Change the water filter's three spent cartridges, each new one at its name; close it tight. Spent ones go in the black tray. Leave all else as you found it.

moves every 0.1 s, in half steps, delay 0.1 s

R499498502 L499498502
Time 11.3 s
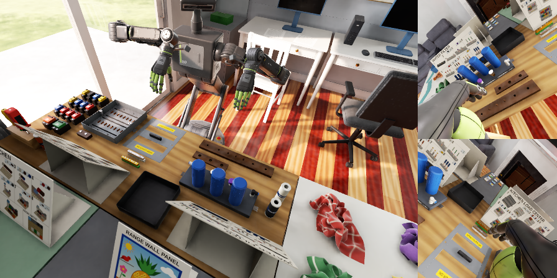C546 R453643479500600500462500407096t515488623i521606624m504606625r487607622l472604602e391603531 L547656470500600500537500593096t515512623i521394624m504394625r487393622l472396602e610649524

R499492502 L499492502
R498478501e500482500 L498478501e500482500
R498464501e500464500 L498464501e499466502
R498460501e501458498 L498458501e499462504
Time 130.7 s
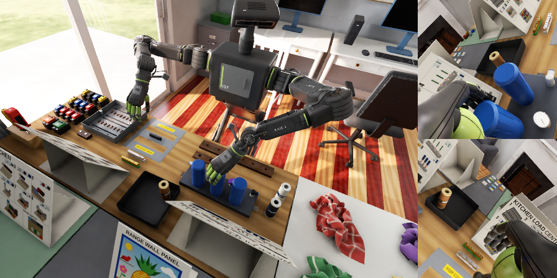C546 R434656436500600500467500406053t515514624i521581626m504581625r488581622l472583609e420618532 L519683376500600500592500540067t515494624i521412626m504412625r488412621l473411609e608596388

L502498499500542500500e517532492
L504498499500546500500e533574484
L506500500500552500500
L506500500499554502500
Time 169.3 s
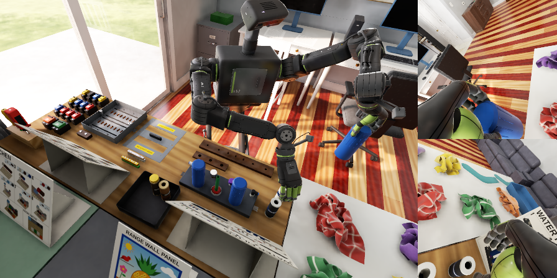C546 R581671353500600500526500403054t515513624i521582625m504581625r488582622l472584610e501619401 L642623383500600500404500473052t515485624i520419626m504418625r488426622l472423609e647571447

R494590500
R496586501
R497570503
R497548503
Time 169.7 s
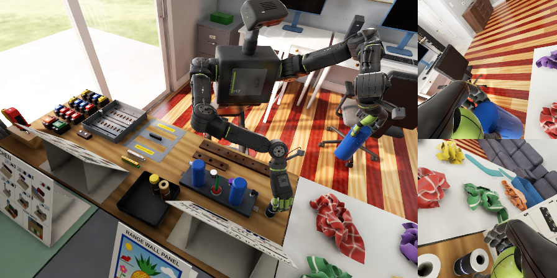C546 R580691351500600500526500403055t515512624i521582625m504582625r488582622l472584610e501629402 L642623383500600500404500473052t515485624i520419626m504418625r488426622l472423609e647571447

R498524501
hold
hold
hold
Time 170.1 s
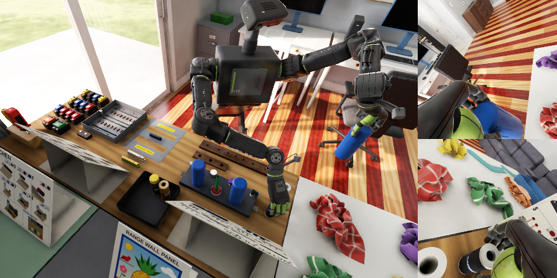C546 R580698351500600500526500403055t515512624i521582625m504582625r488582622l472584610e502633402 L642623383500600500404500473052t515485624i520419626m504418625r488426622l472423609e647571447

R499496502499500502500t500505500i500495500m500495500r500495500l500496500
R501496502
Rt500505500i500495500m500495500r500495500
R499498502t500504500i500495500m500495500r500495500l500497500
Rt500504500i500495500m500495500r500495500l500497500
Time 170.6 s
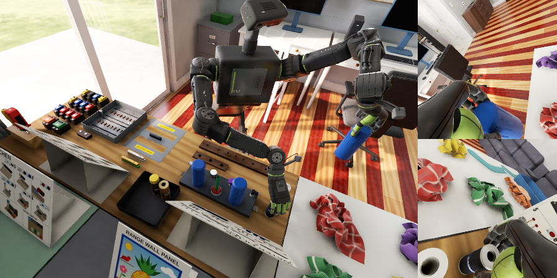C546 R580697352499600500526500403046t515517624i521577625m504577625r488577622l472580610e503633402 L642623383500600500404500473052t515485624i520419626m504418625r488426622l472423609e647571447

Ri500495500m500495500r500495500l500497500
Rt500504500i500495500m500495500r500495500l500497500
Rt500504500i500495500m500499500r500495500l500497500
Rt500499500i500495500r500495500l500496500
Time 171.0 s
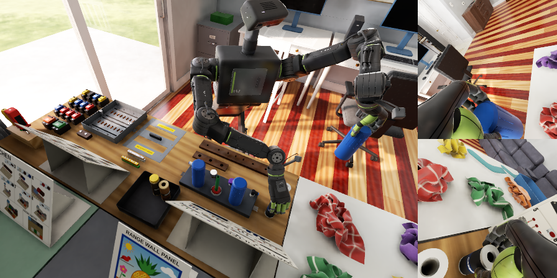C546 R580698351499600500526500403037t515520624i521571626m504572625r488571622l472577610e503633402 L642623383500600500404500473052t515485624i520419626m504418625r488426622l472423609e647571447

Rt500505499i500496499m500498499r500495500l500492500
Rt502520495i499490497m500493498l500492500
R498494501t503529492i499487496m500492498
R498476501m500492498
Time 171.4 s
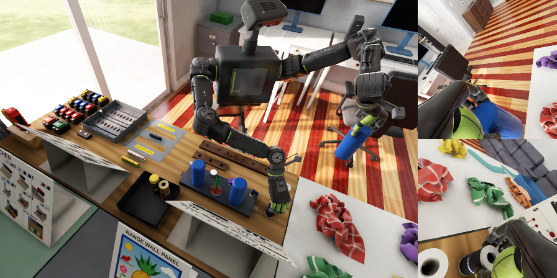C546 R580698352499600500526500403034t515521624i521569625m504571625r488565622l472569610e503633402 L642623383500600500404500473052t515485624i520419626m504418625r488426622l472423609e647571447

R498452501i499485496m500491498
R498428501t502526492i499484496m500489497l500499500
R501414504500498500500
R505408514500492500500t502530490i500481494m501488496
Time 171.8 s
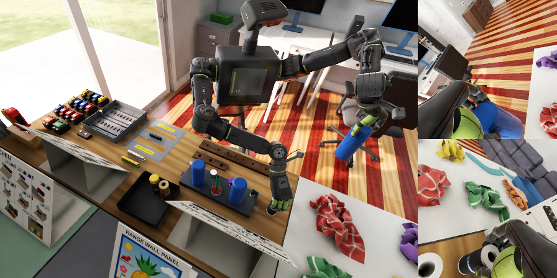C546 R580686352500600500526500403032t516524624i521570625m503572626r488565622l472567610e501625401 L642623383500600500404500473052t515485624i520419626m504418625r488426622l472423609e647571447

R509410527500484500500t503533488i500479494m501487496
R515414539500480500500t503535487i499479493
R522420551500478500500i499479493
R524424558500480500500m501487495
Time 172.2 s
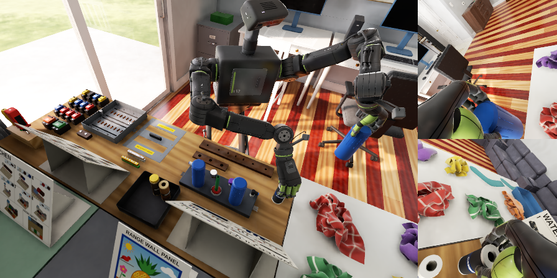C546 R583668358499600499537500407032t515524624i521569625m503572626r488565622l472566610e499615401 L642623383500600500404500473052t515485624i520419626m504418625r488426622l472423609e647571447

R525428560501480498500
R525434562501480498500
R522442559502482501500
R518454548502486501500
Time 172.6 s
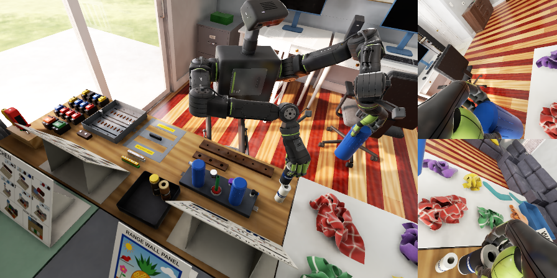C546 R588655370500600499550499413032t515524624i522569625m504572626r488565622l472566610e499609402 L642623383500600500404500473052t515485624i520419626m504418625r488426622l472423609e647571447

R514468535500490500500
R507482520500494500500
hold
Lt503461488
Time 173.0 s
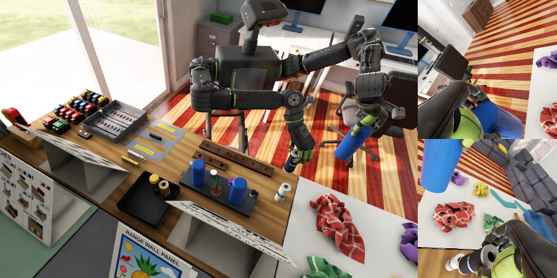C546 R591648378499600500556500417032t515524624i522569625m504572625r488565622l472566610e500605403 L642623383500600500404500473052t515485624i520419626m504418625r488426622l472423609e647571447

hold
hold
B500500493
B500500480
B500500466
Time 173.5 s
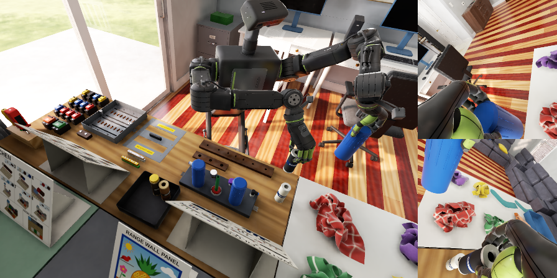C546 R591648377499600500556500417032t515524624i522569625m504572625r488565622l472566610e500605403 L641623382500600500404500473052t515485624i520419626m504418625r488426622l472423609e646571446

B500500454
B500500444
B500500436
B500500430
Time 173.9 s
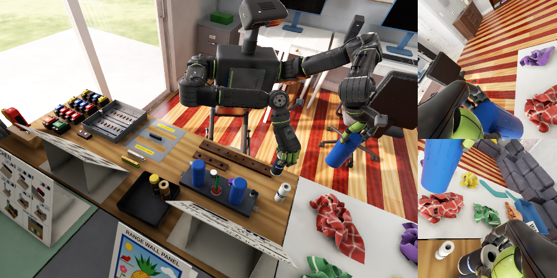C546 R574648373499600500544500410032t515524624i522569625m504572625r488565622l472566610e488605411 L625623371500600500401500487052t515485624i520419626m504418625r488426622l472423609e639571434

B500501427
B500501426
B500500429
B500500434
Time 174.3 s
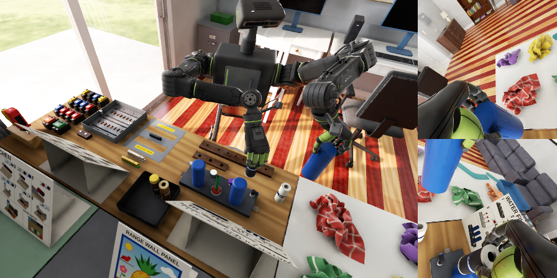C546 R547648371500600500524500403032t515524624i522569625m504572625r488565622l472566610e471605426 L596623358500600500400500508052t515485624i520419626m504418625r488426622l472423609e623571416

B500500442
B500500452
B500500464
B500500478
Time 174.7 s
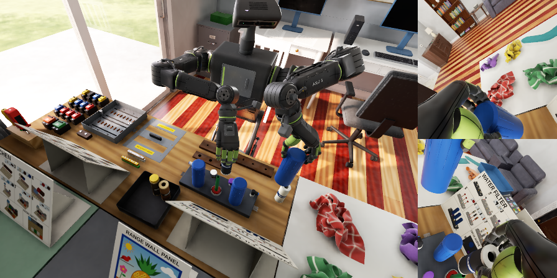C546 R525648373500600500506500400032t515524624i522569625m504572625r488565622l472566610e460605442 L570623352500600500404500526052t515485624i520419626m504418625r488426622l472423609e608571404

B500500491
hold
hold
R501520504499500502500 B500500500
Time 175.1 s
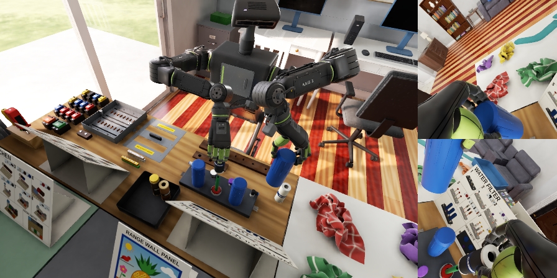C546 R520648374500600500502500400032t515524624i522569625m504572625r488565622l472566610e458605446 L565623351500600500405500530052t515485624i520419626m504418625r488426622l472423609e604571402

R503546505499500504500
R503556505
R501550504
R499536504
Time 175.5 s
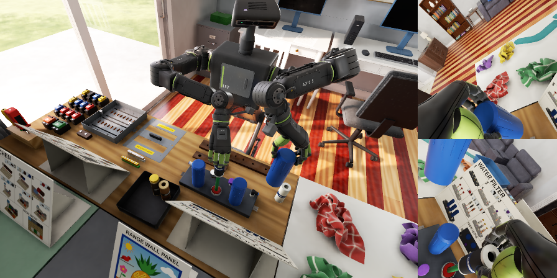C546 R520656375498600500502500400032t515524624i522569625m504572625r488565622l472566610e458609445 L565623351500600500405500530052t515485624i520419626m504418625r488426622l472423609e604571402

R499522502
R499516502
R499514504
R499506504
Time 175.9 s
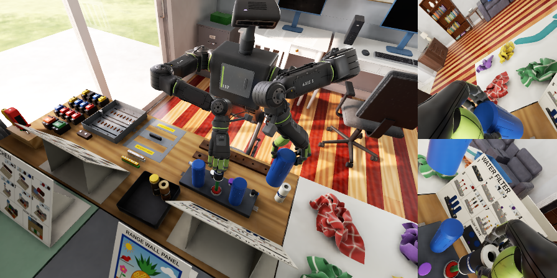C546 R520663375498600500502500400032t515524624i522569625m504572625r488565622l472566610e458612444 L565623351500600500405500530052t515485624i520419626m504418625r488426622l472423609e604571402

hold
hold
R499522504
R499550504498500499500
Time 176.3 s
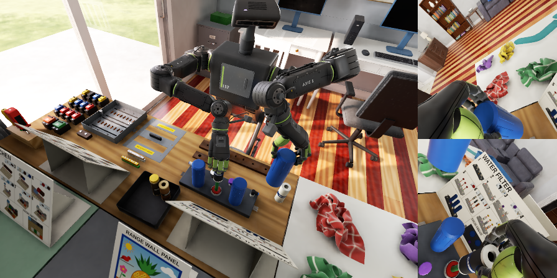C546 R520664375498600500502500400032t515524624i522569625m504572625r488565622l472566610e458613444 L565623351500600500405500530052t515485624i520419626m504418625r488426622l472423609e604571402

R499572504
R499580504
R501570504
R501550504
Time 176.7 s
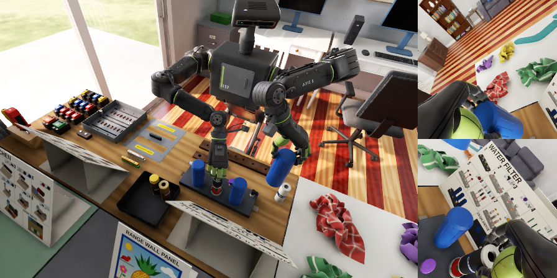C546 R520679375498600499502499400032t515524624i522569625m504572625r488565622l472566610e458621444 L565623351500600500405500530052t515485624i520419626m504418625r488426622l472423609e604571402

R501532504
R499520504
hold
hold
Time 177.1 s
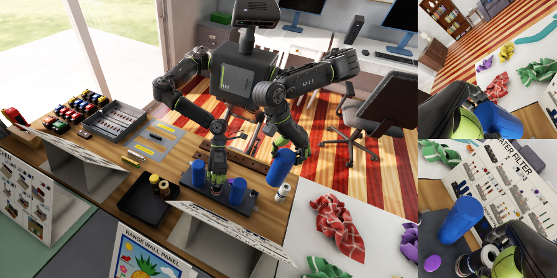C546 R521687375498600499502499400032t515524624i522569625m504572625r488565622l472566610e458626443 L565623351500600500405500530052t515485624i520419626m504418625r488426622l472423609e604571402

hold
R499498502500500500500
hold
hold
